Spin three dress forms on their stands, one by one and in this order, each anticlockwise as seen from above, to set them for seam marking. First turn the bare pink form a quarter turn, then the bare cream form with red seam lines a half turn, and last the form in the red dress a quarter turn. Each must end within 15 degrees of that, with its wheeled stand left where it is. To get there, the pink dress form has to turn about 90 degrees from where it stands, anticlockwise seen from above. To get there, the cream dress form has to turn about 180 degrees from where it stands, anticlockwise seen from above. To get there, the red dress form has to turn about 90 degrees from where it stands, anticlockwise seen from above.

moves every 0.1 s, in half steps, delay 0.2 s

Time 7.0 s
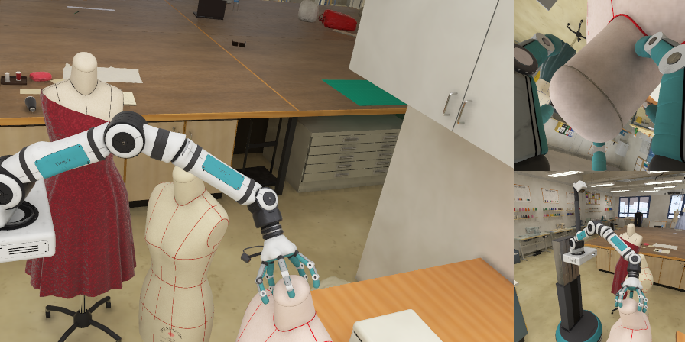C527 R565733530542572445589479540123t500428647i565479647m540555647r460555647l435479647e444650560

Rt500508500m501501500r507491500l511503500
Rt500508500r500501500l499499500
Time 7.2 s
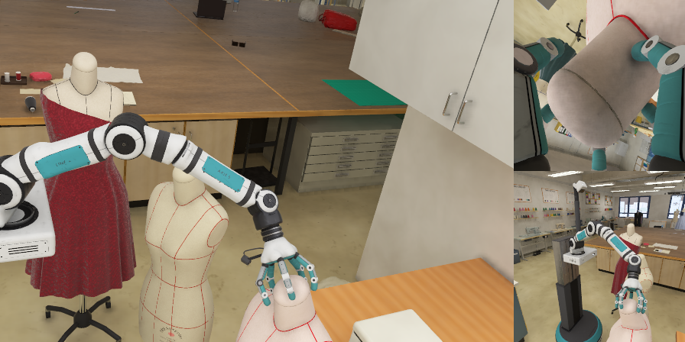C527 R566734530542572445589478540113t500432647i562479647m537552647r464550647l440481647e445650560

Rt500508500
R497500500t500508500
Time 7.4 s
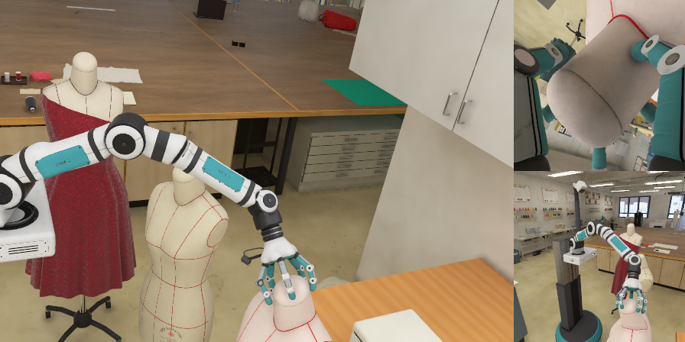C527 R566734529542572445589478540108t500436647i564479647m538552647r466548647l442481647e444650560

Rt500504500r499500500
Rt500504499i492503500m496493500r504493499l507503499
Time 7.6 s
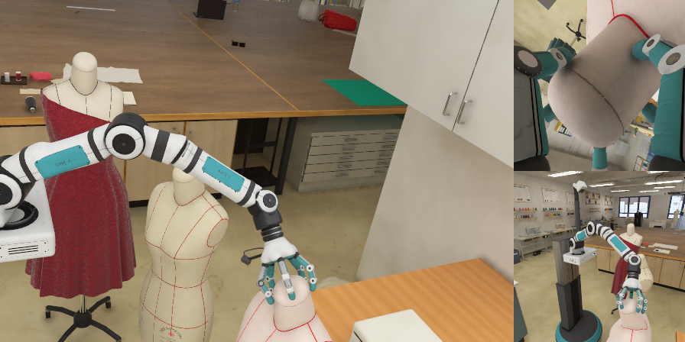C527 R566734529542572445589478540107t500442647i565479647m539553647r465549647l440480647e445650560

Rt500515497i476508498m486479498r514480496l523508497
R499498498500496500500t500526493i462512493m477467492r522469490l537512491
R498498497500492500500t500529492i459514491m475465490r524467488l539513489
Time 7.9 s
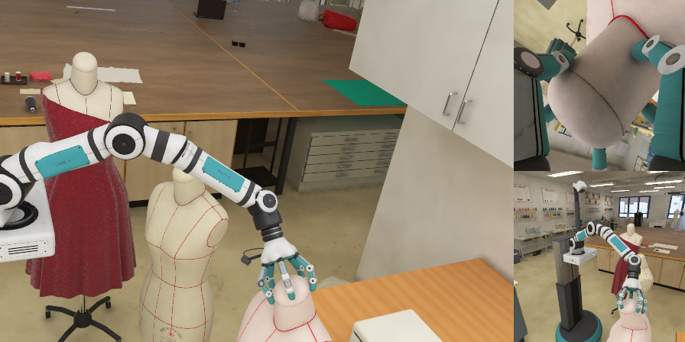C527 R566734529542572445589478540103t500444647i562480647m537552647r466547647l442481646e445650560

R497498495500484500500i461513492m477466491
R498498494499478498500l538513490
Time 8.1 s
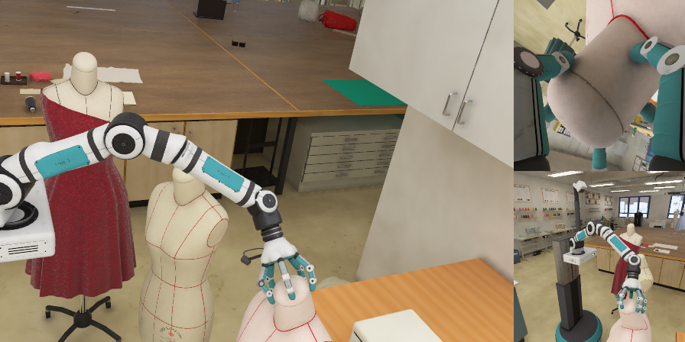C527 R566734529543572446588478542101t500445646i561480646m536551647r466547646l443481646e444649559

R499498491499470498500t500527493m478465491
R499498491499464498500
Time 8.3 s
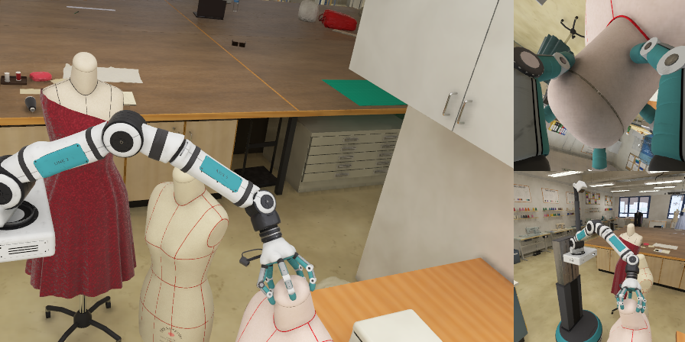C527 R566734529547572450585478548101t500445646i561480646m535551647r467547646l443482646e443647558

R499498491497460500500
R500498490497460500500
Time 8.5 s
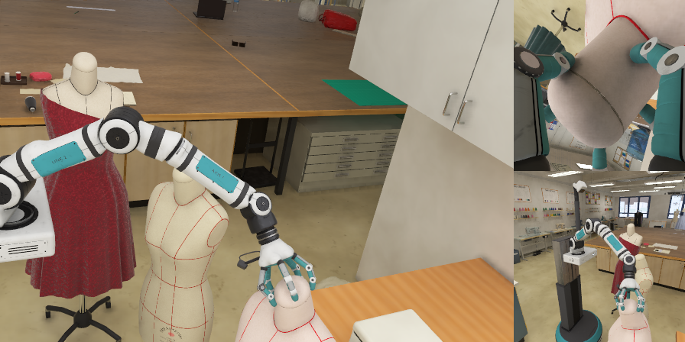C527 R566734528553572456578478558101t500445646i561480646m535551647r467547646l443482646e441643556

R500498490499460498500m479465491
R500500490499460498500
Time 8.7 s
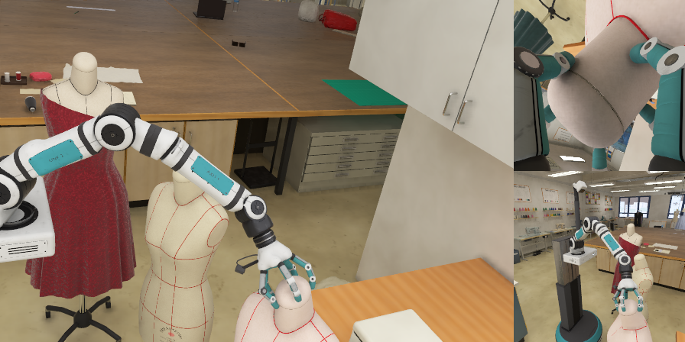C527 R566734528558573464569479569101t500445646i561480646m535551647r466547646l443481646e439641554

R500500493499464498500
R500500493499470498500
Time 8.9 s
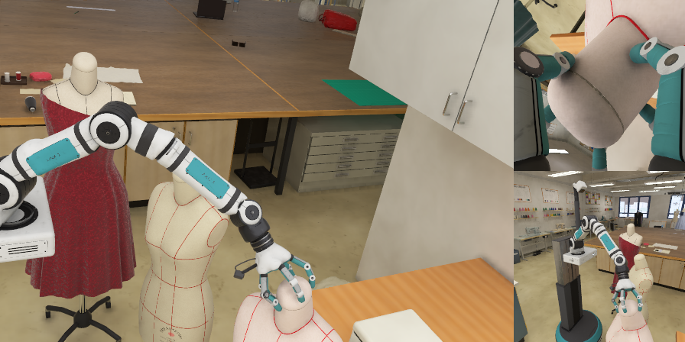C527 R566734527563573473559478578101t500445646i561480646m535551647r467547646l443482646e437639551

R500498493499472498500m480464490r523467488
R501498494499476498500
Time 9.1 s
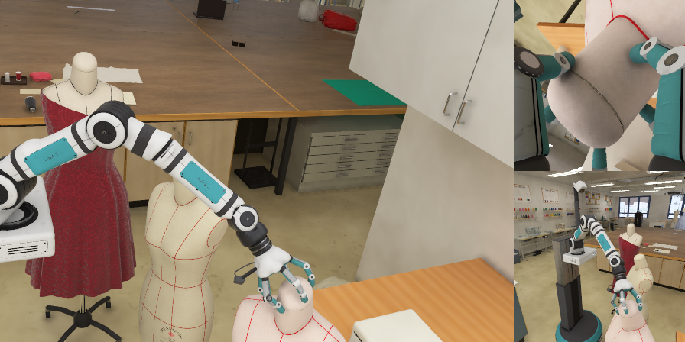C527 R567734527566573480550478584101t500445646i560480646m535551647r467547646l443482646e437639549

R499498496499478498500
R499500496499478498500
